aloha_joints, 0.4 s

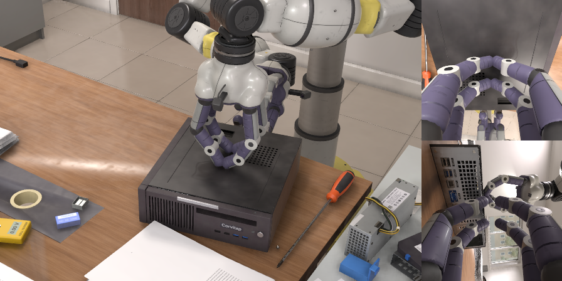R joints 36 6 -76 94 -58 -58 87, 765 186 112, 94 32 12, -11 -4 99, 14, tips 30 -20 234, 29 20 234, -29 20 234, -29 -19 235. L joints 80 14 -65 47 -112 99 -42, 943 246 116, 1 -1 -100, 32 -95 1, 0, tips 30 11 231, 29 -7 232, -29 -11 231, -29 7 231. Torso joints 592. Camera 1924 924 930, -67 -50 -55, -61 79 2
[1.400, 0.246, -1.143, 0.824, -1.955, 1.721, -0.736, 0.00, 0.030, 0.011, 0.231, 0.029, -0.007, 0.232, -0.029, -0.011, 0.231, -0.029, 0.007, 0.231, 0.620, 0.110, -1.324, 1.641, -1.007, -1.013, 1.511, 0.07, 0.030, -0.020, 0.234, 0.029, 0.020, 0.234, -0.029, 0.020, 0.234, -0.029, -0.019, 0.235, 0.592]

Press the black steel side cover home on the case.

[1.380, 0.239, -1.131, 0.810, -1.977, 1.718, -0.740, 0.00, 0.030, -0.016, 0.219, 0.029, 0.033, 0.210, -0.029, 0.030, 0.211, -0.029, -0.030, 0.211, 0.622, 0.109, -1.322, 1.638, -1.004, -1.011, 1.510, 0.07, 0.030, -0.020, 0.234, 0.029, 0.020, 0.234, -0.029, 0.020, 0.234, -0.029, -0.020, 0.235, 0.591]
